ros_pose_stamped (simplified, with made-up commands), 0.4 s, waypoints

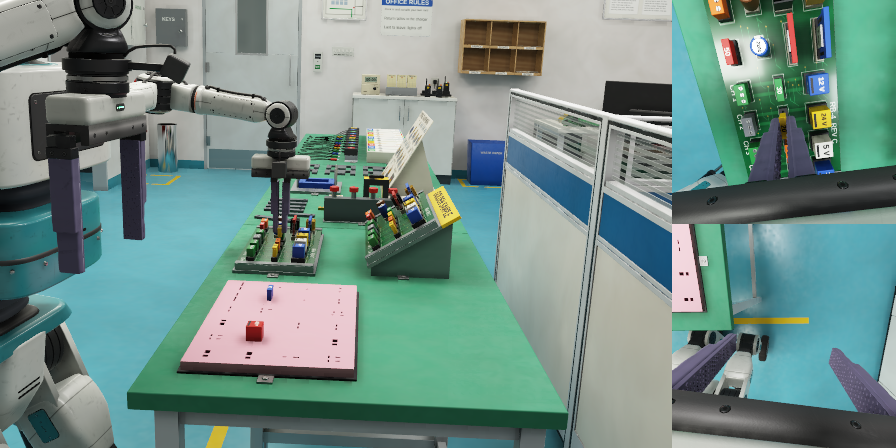R 360 -301 1061, 0 0 -100, 0 -100 0, 128. L 329 556 874, 0 0 -100, 99 16 0, 8. Base. Camera 753 -1013 1280, -18 96 -24, 98 19 3
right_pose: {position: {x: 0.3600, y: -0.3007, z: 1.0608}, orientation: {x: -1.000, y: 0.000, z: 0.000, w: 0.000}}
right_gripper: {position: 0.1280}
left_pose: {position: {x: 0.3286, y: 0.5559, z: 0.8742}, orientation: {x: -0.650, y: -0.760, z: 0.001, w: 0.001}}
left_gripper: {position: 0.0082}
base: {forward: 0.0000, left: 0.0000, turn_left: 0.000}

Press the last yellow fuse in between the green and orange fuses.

right_pose: {position: {x: 0.3591, y: -0.3012, z: 1.0610}, orientation: {x: -1.000, y: 0.000, z: 0.000, w: 0.000}}
left_pose: {position: {x: 0.3293, y: 0.5552, z: 0.8712}, orientation: {x: -0.649, y: -0.761, z: -0.001, w: 0.000}}
left_gripper: {position: 0.0000}
